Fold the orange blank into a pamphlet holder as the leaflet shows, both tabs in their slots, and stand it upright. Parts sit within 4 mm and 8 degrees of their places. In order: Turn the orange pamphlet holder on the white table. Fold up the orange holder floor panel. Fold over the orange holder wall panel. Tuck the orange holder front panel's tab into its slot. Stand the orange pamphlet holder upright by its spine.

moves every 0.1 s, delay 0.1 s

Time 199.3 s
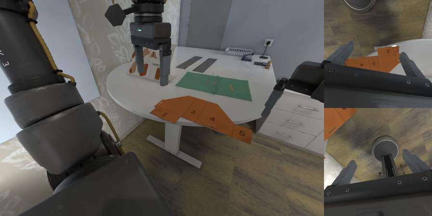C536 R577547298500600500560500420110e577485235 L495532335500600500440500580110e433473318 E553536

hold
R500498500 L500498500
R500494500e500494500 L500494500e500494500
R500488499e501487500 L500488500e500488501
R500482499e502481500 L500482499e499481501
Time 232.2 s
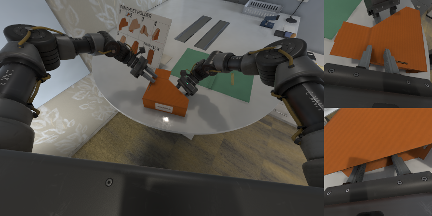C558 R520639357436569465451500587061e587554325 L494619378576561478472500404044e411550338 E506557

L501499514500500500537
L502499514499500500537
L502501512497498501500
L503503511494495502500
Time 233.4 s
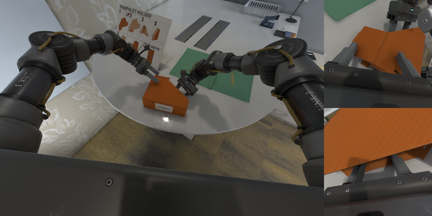C558 R520639357436569465451500587061e587554325 L498624383575562478505461408095e421556340 E506557

L505509501485488504500
L503508499486489504500
L502506496491493503500
L499504495496497502500
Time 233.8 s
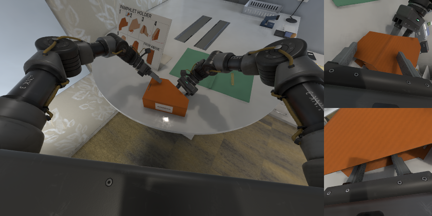C558 R520639357436569465451500587061e587554325 L500626382576562478520446419095e422559339 E506557

L497502493500501500500
L496501491503503499500
L496500492504503499500
L497500495504503499500
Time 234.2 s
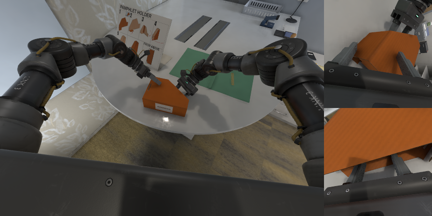C558 R520639357436569465451500587061e587554325 L498626377575562478518448416095e416559338 E506557

L497500497503503499500
L498501498503503499500
L498501498503503499500
L498501498502502499500
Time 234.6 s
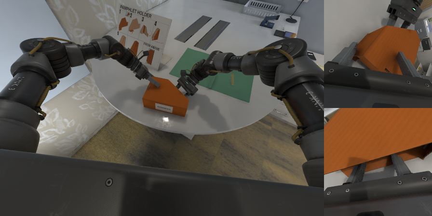C558 R520639357436569465451500587061e587554325 L497625375575562478514452413095e413559337 E506557

L500504500497499501500
L503507503493495502500
L504507503493494502500
L502506501495496502500
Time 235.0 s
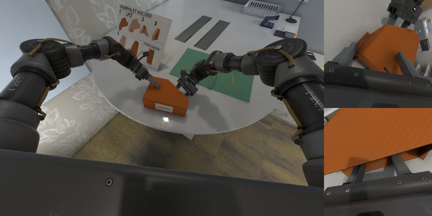C558 R520639357436569465451500587061e587554325 L498626375576562478518448417095e413560337 E506557

L501505499496497501500
L500505498495497501500
L501506498494497502500
L501508499494496502500
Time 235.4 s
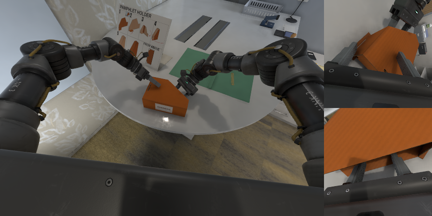C558 R520639357436568464451500587061e587554325 L498627375576562478522444420096e413561337 E506557

L502509500494496502500
L502510500493496502500
L502510501493496502500
L502510501494496502500
